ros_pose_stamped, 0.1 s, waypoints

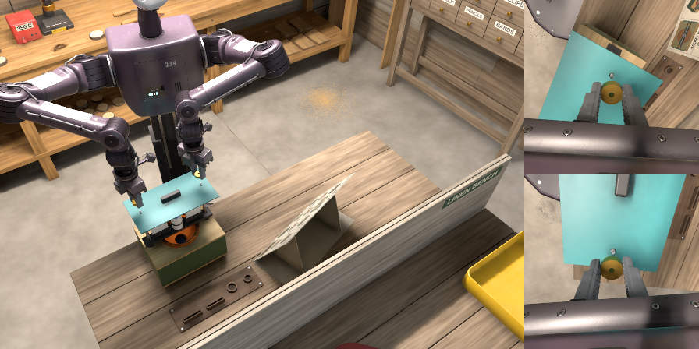R 412 -182 1099, 0 1 -100, 90 43 1, 27. L 360 37 1099, 0 1 -100, 79 61 1, 25. Base. Camera 1443 -102 2231, -65 22 -73, 33 94 -1
right_pose: {position: {x: 0.4116, y: -0.1820, z: 1.0990}, orientation: {x: -0.536, y: -0.844, z: -0.005, w: 0.002}}
right_gripper: {position: 0.0268}
left_pose: {position: {x: 0.3604, y: 0.0373, z: 1.0992}, orientation: {x: -0.440, y: -0.898, z: -0.003, w: 0.000}}
left_gripper: {position: 0.0250}
base: {forward: 0.0000, left: 0.0000, turn_left: 0.000}

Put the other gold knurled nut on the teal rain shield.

right_pose: {position: {x: 0.4116, y: -0.1820, z: 1.0740}, orientation: {x: -0.536, y: -0.844, z: -0.005, w: 0.002}}
right_gripper: {position: 0.0001}
left_pose: {position: {x: 0.3604, y: 0.0373, z: 1.0742}, orientation: {x: -0.440, y: -0.898, z: -0.003, w: 0.001}}
left_gripper: {position: 0.0000}
base: {forward: -0.0003, left: -0.0001, turn_left: 0.000}
